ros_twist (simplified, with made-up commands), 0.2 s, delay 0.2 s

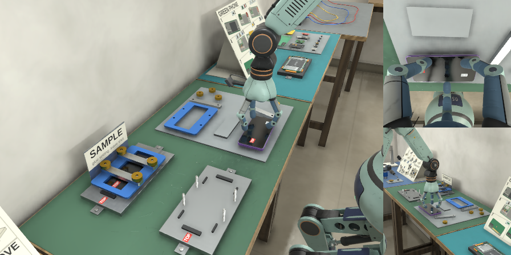R 347 30 45, 0 -1 -100, -47 -88 0, 63, tips 0 -42 146, 33 19 144, -33 19 144. Base. Camera 137 805 554, 40 -73 -56, -88 -47 -2

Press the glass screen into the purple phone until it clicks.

twist: {linear: {x: 0.000, y: 0.032, z: -0.023}, angular: {x: 0.00, y: 0.00, z: 0.04}}
gripper: {position: 0.069}
thumb: {thumb_x: 0.000, thumb_y: 0.000, thumb_z: 0.000}
index: {index_x: 0.000, index_y: 0.000, index_z: 0.000}
middle: {middle_x: 0.000, middle_y: 0.000, middle_z: 0.000}
cmd_vel: {linear: {x: 0.000, y: 0.000}, angular: {z: 0.00}}
